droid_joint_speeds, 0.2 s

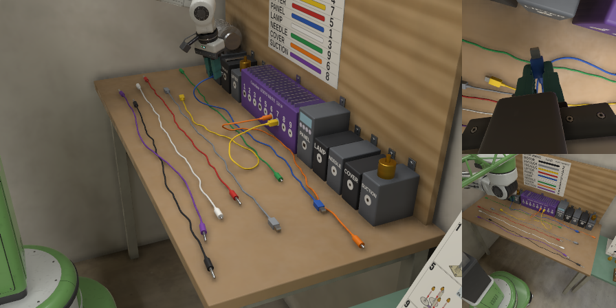R joints -91 79 109 110 -64 -69 -51, 674 233 951, 17 8 -98, 43 -90 0, 16. Torso joints 551. Base. Camera 121 -1336 1553, 32 82 -48, 93 -37 -2

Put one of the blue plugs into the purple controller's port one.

[0.19, -0.06, 0.10, 0.15, 0.10, 0.05, 0.31, 1.00, 0.000, 0.000, 0.000, 0.00]
